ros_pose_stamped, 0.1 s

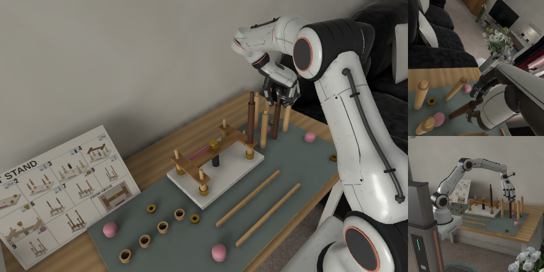R 575 -394 205, 0 0 -100, -73 -68 0, 31, tips 21 41 176, 33 93 178, 9 93 177, -14 57 94, -31 56 84. Base. Camera 84 351 781, 62 -45 -65, -65 -76 -9
pose: {position: {x: 0.5751, y: -0.3945, z: 0.2055}, orientation: {x: -0.916, y: 0.400, z: 0.002, w: 0.001}}
gripper: {position: 0.0310}
thumb: {thumb_x: 0.0214, thumb_y: 0.0410, thumb_z: 0.1764}
index: {index_x: 0.0334, index_y: 0.0930, index_z: 0.1775}
middle: {middle_x: 0.0091, middle_y: 0.0934, middle_z: 0.1774}
ring: {ring_x: -0.0138, ring_y: 0.0570, ring_z: 0.0936}
little: {little_x: -0.0306, little_y: 0.0555, little_z: 0.0843}
base: {forward: 0.0000, left: 0.0000, turn_left: 0.000}

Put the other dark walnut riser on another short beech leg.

pose: {position: {x: 0.5754, y: -0.3939, z: 0.1904}, orientation: {x: -0.917, y: 0.400, z: 0.000, w: 0.002}}
gripper: {position: 0.0212}
thumb: {thumb_x: 0.0224, thumb_y: 0.0490, thumb_z: 0.1744}
index: {index_x: 0.0334, index_y: 0.0881, index_z: 0.1765}
middle: {middle_x: 0.0091, middle_y: 0.0894, middle_z: 0.1764}
ring: {ring_x: -0.0138, ring_y: 0.0580, ring_z: 0.0896}
little: {little_x: -0.0296, little_y: 0.0565, little_z: 0.0813}
base: {forward: 0.0000, left: 0.0001, turn_left: 0.000}
